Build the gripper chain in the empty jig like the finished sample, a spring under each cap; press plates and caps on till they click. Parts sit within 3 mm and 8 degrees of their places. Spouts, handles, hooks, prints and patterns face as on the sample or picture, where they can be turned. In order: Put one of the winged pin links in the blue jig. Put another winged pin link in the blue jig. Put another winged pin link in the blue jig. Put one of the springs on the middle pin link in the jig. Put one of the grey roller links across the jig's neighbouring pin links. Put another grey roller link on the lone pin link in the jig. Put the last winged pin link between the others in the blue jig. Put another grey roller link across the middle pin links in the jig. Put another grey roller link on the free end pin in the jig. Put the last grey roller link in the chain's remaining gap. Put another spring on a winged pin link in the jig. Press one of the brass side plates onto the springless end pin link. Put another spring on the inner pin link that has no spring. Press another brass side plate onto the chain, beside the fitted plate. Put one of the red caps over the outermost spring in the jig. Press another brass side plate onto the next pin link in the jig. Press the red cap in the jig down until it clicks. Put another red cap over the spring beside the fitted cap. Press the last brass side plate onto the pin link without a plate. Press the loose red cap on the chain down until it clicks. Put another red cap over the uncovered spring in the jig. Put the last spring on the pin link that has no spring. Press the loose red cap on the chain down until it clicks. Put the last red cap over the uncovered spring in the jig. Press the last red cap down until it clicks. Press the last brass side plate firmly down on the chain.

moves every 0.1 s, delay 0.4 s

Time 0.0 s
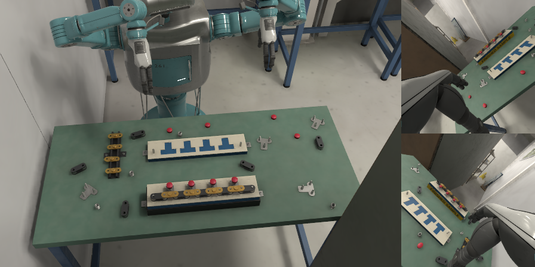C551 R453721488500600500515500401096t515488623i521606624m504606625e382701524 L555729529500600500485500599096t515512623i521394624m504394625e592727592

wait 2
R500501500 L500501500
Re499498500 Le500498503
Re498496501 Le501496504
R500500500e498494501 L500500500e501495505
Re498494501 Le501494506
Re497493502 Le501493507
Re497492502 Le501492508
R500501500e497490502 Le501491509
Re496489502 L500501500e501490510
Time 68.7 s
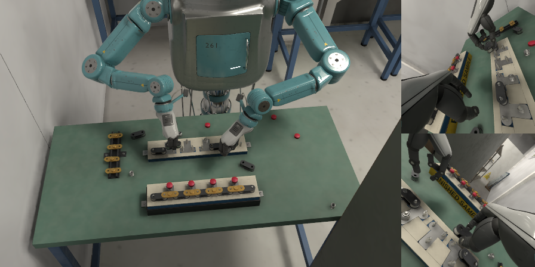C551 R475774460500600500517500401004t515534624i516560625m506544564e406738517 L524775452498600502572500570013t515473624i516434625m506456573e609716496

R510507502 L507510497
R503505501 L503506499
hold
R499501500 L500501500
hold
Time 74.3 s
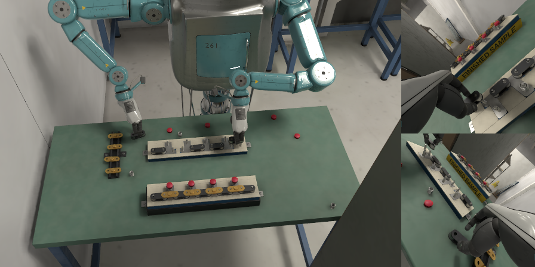C551 R436784484500600500536500407017t515524624i515569625m506543574e381687536 L530777468500600500489500599003t515466624i516440625m506456563e600730500

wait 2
R500504500 L501500501499498500500
R500508500 L501501503498496500500
R499511500 L500502503
R499511500 L500503501t502490497m500499500
R500509500 L500504500
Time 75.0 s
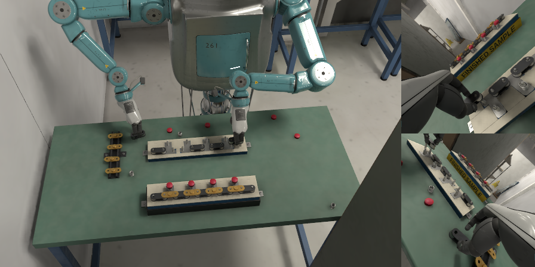C551 R436784484500600500536500407017t515524624i515569625m506543574e381687536 L530778467500600500489500599003t515466624i516440625m506456563e600731500

R500505500t501502501i500497500 L500506500
R500502500t500507501i500492500 L500506500
R500501500t501511500i501488500 L500506500
Rt500503499i500497499 L500507500
Rt501507498i501493498m500500499 L500508500
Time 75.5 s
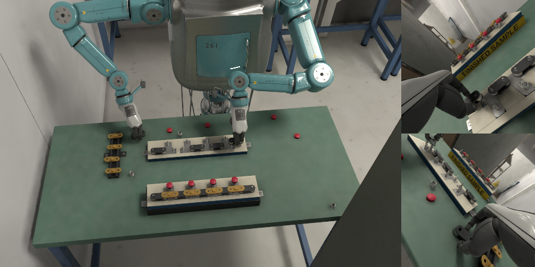C551 R436789484500600500536500407017t515524624i515569625m506543574e381692536 L530779468500600499486501599003t516466624i516440625m506455563e600732501

Rt501510497i502490497m500500497 L500508500
Rt501511497 L500507500
Rm500500497 L500505500
Rm500500497
Rm500500497
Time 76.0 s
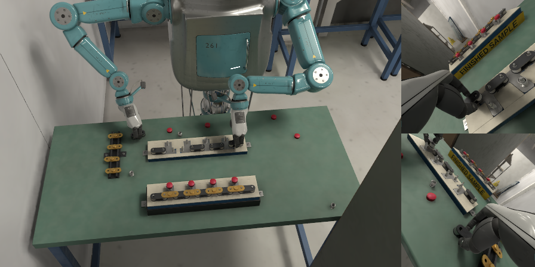C551 R436790484500600500536500407005t515532624i516561625m506544574e381693536 L530783468500600499486501599003t516466624i516439625m506455563e599733502

Rm500500497 L500500500
hold
Rt501509498i501491497m500500497
hold
R500498500 Lt501495499i501505499
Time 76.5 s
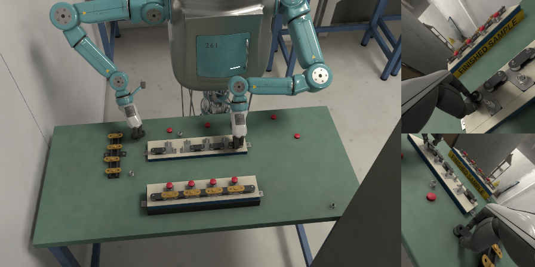C551 R436790484500600500536500407003t515534624i517560625m506544568e381693536 L530785468500600499486501599003t516466624i516440625m506455563e599734502

R500496500m500500497 Lt499500500i500501500
R504491497500501500500 Lt500501500i500499500
R511485493500502500500 Lt500502500i500499500
R522480487500504500500m500501499 Lt500502500i500498500
R533476481500506500500 Lt500503500i500497500
R540476478500507500500 L500499500t500506500i500494500m500502503
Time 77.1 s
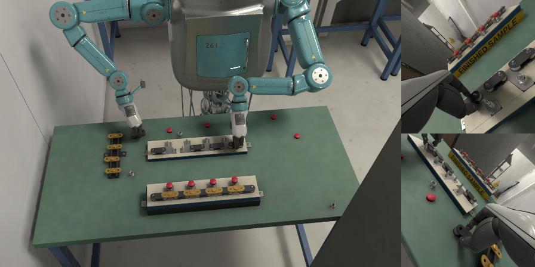C551 R436789484500600500536500407003t515533624i516560625m506544564e381692536 L530785468500600499486501599005t515467624i516439625m506455563e599734502

R542479477500507500500 L500496500t500506500i500496500m500501504
R542485477500507500500e524566478 L500491500t500504500m500501508e501494496
R542490477500507500500e533563471 L500487500m500501507
R540495477500507500500e539555469 L505486496t500499500i500502500m500500507
R537500479500507500500e540545471 L512487490500499500500
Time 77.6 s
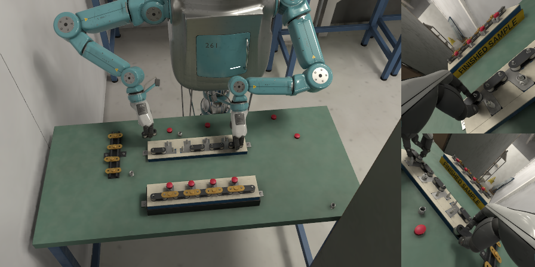C551 R451778476500600500527500404004t515533624i516560625m507545563e382704535 L530784468500600499486501599012t515472624i516434625m506456564e599734502

R531504484500506500500 L523491482500498500500
R522507489500504500500 L534495473500497500500t500499500
R513507493499502500500 L542497467500496500500
R505506497499501500500 L544499465500496500500
R501503499 L544500465500497500500e526485508
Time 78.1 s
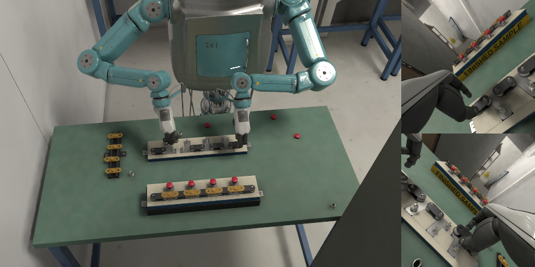C551 R471775464500600501515501401004t515533624i516560625m507545563e399734521 L533778465500600498485502599013t515473624i516434625m506457574e602731501

L544500465500497500500e523485507
R500501500 L545500465500496500500e519487506
L544500465500496500500
L544499465500496500500
L544500466500496500500
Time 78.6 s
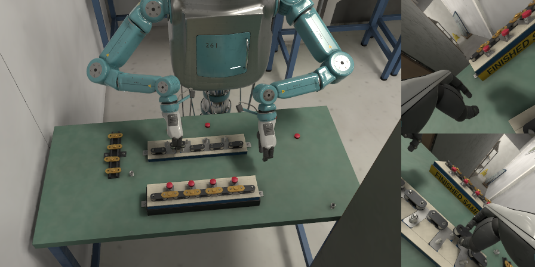C551 R476778462500600500512500401004t515533624i516560625m507545563e407740518 L555777448500600499479501598012t515473624i516434625m506456574e615724504

L544500465500496500500
L544499465500497500500
Rt502510497 L544500465500497500500e498492495
L544502465500496500500e494493492
L541505467499496500500e489497489
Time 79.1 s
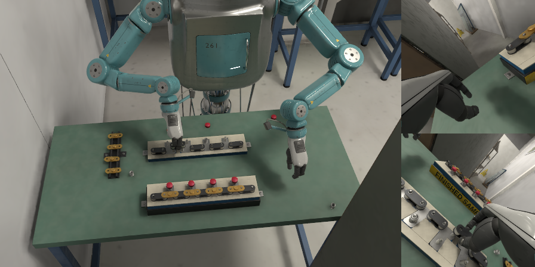C551 R476778462500600500512500401004t515533624i516560625m507545563e407740518 L578777431500600500472500596012t515473624i516434625m506456574e622719507

L538510470499497500500e485500489
L532512475499498499500
L523513482500498499500
L513512490
L505508496
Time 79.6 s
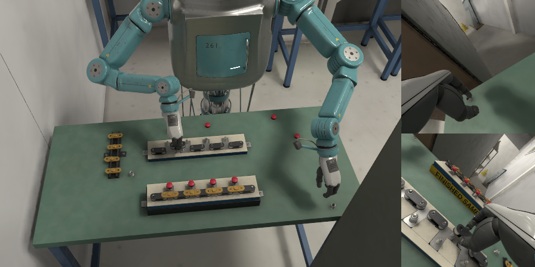C551 R476778462500600500512500401004t516534624i516560625m507545563e407740518 L600779413499600500467500594012t515473624i516434625m506456574e620716504

L501504499
hold
hold
hold
hold
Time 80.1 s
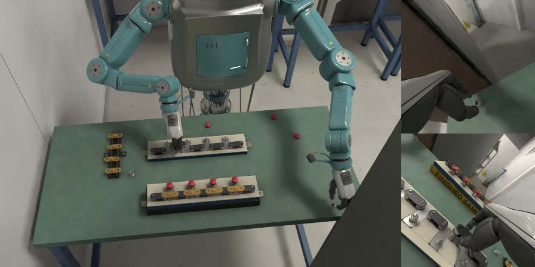C551 R476778462500600500512500401004t516534624i516560625m506545563e407740518 L609784407500600500465500594012t515473624i516434625m506456574e612717499

hold
R499500501499501501500 L499504499
R498500502497501501500 L498508499
R499502502 L498511499
R500503501 L499510500499500500500
R500505500 L500508500
R500505500 L500505500t500498500i500503500
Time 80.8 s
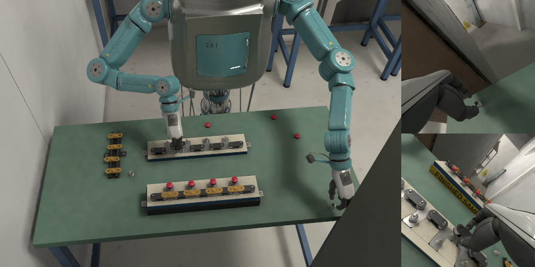C551 R476778462500600499511499401004t516534624i516560625m507545563e407740518 L609785406500600500465500594012t515473624i516434625m506456574e612718499

R500505500 L500502500t500495500i500505500
R500505500 L500501500
R500507500 Lt500496500i500505500
R500509500 Lt500496500i500505500
R500509500 Lt500496500i501505500
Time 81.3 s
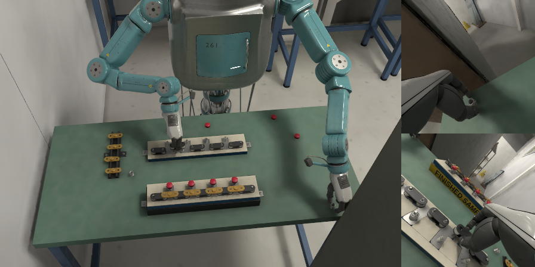C551 R475780462499600497511498401004t516534624i516560625m507545563e407741519 L608789406500600500465501594012t515472624i516435625m506456574e609720499

R500507500 Lt500498499i500503499
R500504500 Lt500495498i501506498m500500499
R500502500 Lt500491497i501509496m500500497
Lt501490497i502509497
Lt501489497i502510497m500500497
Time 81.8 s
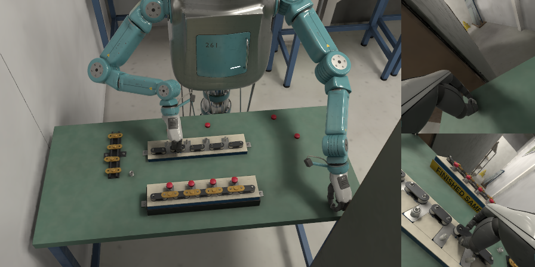C551 R475784462499600497511498401004t516534624i516560625m507545563e407742521 L608789406500600499465501594004t515467625i516440626m506456574e609720498

Lm500500497
Lm500500497
Lm500500497
Rt500505499i500495499
Rt500499500i500499500 Lm500500497
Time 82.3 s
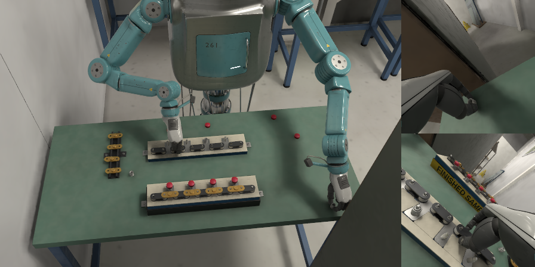C551 R475785462499600497511497401004t516534624i516560625m507545563e407742521 L608789406500600499465501594003t515467624i516442625m507456571e609720498

Ri500501500
Rt500498500i500501500
Rt500498500i500502500 Lm500500497
Rt500497500i500503500
Rt500494500i500506499m500499504
Rt499493500i499505500
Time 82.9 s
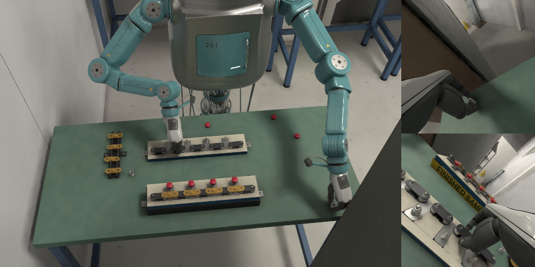C551 R475785462499600497511497401006t516532624i516561626m507545563e407742521 L608789406500600499465501594003t515467624i516442626m507456566e609720498

Rt499494500m500500507
Rt499495500m500500506
Rm500500503
Rm500500502
Rt500500501m500500502
